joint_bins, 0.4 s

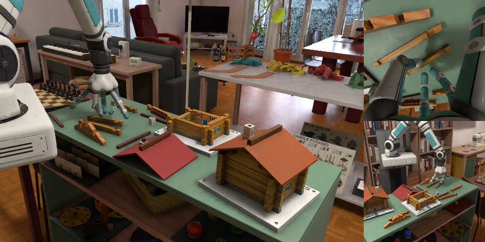R joints -46 35 110 0 36 7, 407 362 46, 0 0 -100, 78 63 0, 25, tips 0 -21 147, 113 -36 129, 12 17 147, -12 17 147, -113 -37 129. Torso joints 722. Base. Camera 87 -694 470, 49 78 -39, 85 -52 3

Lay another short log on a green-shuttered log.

128 138 126 128 120 128 37 128 130 128 128 128 128 127 126 128 129 126 128 128 128 128 128 128 128 128
